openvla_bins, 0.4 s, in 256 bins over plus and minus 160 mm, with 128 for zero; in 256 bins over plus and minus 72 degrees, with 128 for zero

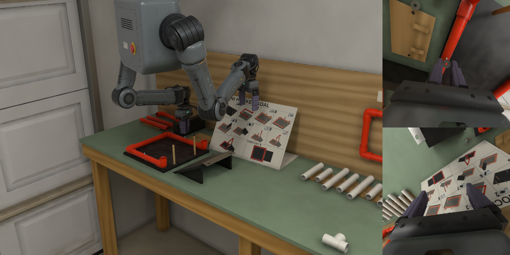R 270 -105 1910, 4 93 36, -45 -30 84, 94. L -34 15 2168, 4 93 35, -57 31 -76, 21. Base. Camera 873, -4 -93 -36

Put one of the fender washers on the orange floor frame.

128 128 128 128 128 128 255 128 144 134 128 128 127 50 128 128 128
